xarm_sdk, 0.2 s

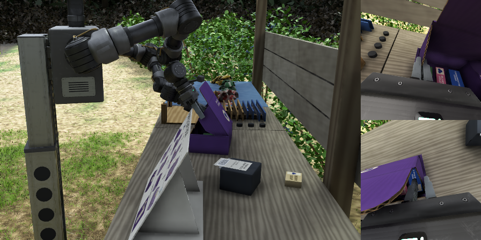R 531 -130 166, 50 -23 -83, -44 -90 -1, 18. L 630 74 130, 84 -38 -38, -41 -91 1, 2. Base. Camera 68 -1573 562, 24 93 -27, 97 -25 1
right.set_servo_cartesian([530.9, -129.9, 165.7, -179.3, -33.6, -26.2])
right.set_gripper_position(138)
left.set_servo_cartesian([630.0, 73.8, 130.3, 178.5, -67.5, -22.8])
left.set_gripper_position(17)
base.move(0.0, 0.0, 0.0)

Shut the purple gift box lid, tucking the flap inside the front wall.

right.set_servo_cartesian([509.6, -125.5, 197.5, -179.3, -33.6, -26.3])
left.set_servo_cartesian([630.2, 73.2, 129.2, 179.0, -67.2, -23.4])
left.set_gripper_position(4)
base.move(-0.1, 0.0, 0.0)
